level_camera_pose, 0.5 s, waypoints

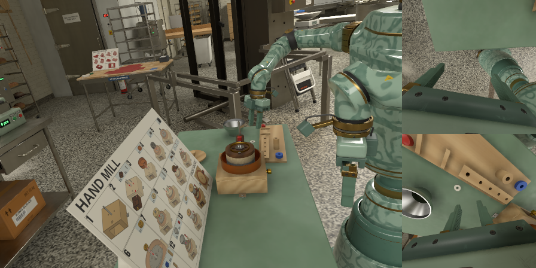R 165 494 1114, -17 98 -7, 54 3 -84, 36. L 256 379 489, 0 100 0, 40 0 91, 108. Base. Camera 598, -6 41 91, 99 14 0
R541624529483598493554503416036 L564595372500600500540500591108 B500500500

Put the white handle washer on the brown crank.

R539638538499600500531500405036
